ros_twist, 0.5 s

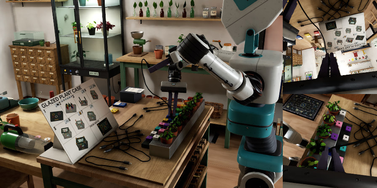R 412 66 115, -10 50 -86, 98 21 1, 11. L 486 140 361, 86 3 -50, 1 100 8, 4. Base. Camera -57 1386 721, 41 -85 -33, -90 -43 -3

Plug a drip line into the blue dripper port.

right_twist: {linear: {x: 0.001, y: -0.002, z: 0.015}, angular: {x: 0.00, y: 0.00, z: 0.00}}
right_gripper: {position: 0.000}
left_twist: {linear: {x: 0.000, y: 0.000, z: 0.000}, angular: {x: 0.00, y: 0.00, z: 0.00}}
left_gripper: {position: 0.000}
cmd_vel: {linear: {x: 0.000, y: 0.000}, angular: {z: 0.000}}
